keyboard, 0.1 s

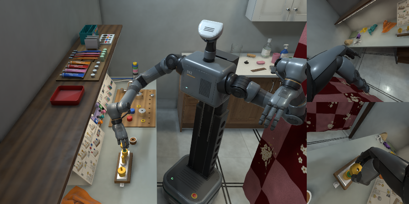R -175 1021 951, 1 100 0, 36 -1 -93, 37, tips 18 21 123, 26 74 125, 6 75 125, -14 43 56. L 486 613 724, 0 100 0, 69 0 72, 96, tips 17 13 122, 29 -106 123, 6 -107 125, -18 -107 121. Base. Camera 1158, 0 60 80, 100 0 0

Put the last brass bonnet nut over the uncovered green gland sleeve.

R> f1 x15
